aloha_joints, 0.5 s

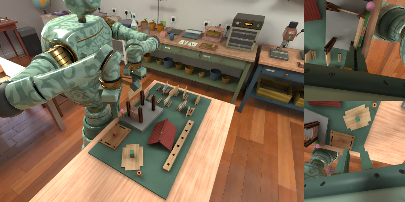R joints 122 76 -99 120 148 -126 75, 374 -360 277, -1 0 -100, 24 -97 0, 24. L joints 85 -2 -77 100 130 -133 38, 350 -75 195, 0 0 -100, -94 35 0, 3. Torso joints 355. Base. Camera 619 -767 710, -19 74 -64, 97 26 1
[1.489, -0.027, -1.339, 1.745, 2.274, -2.322, 0.660, 0.03, 2.124, 1.322, -1.728, 2.086, 2.587, -2.199, 1.309, 0.22, 0.355, 0.000, 0.000, 0.000]

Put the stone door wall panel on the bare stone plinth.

[1.460, -0.019, -1.350, 1.759, 2.240, -2.313, 0.654, 0.00, 2.124, 1.322, -1.728, 2.086, 2.587, -2.199, 1.309, 0.22, 0.355, 0.000, 0.000, 0.000]
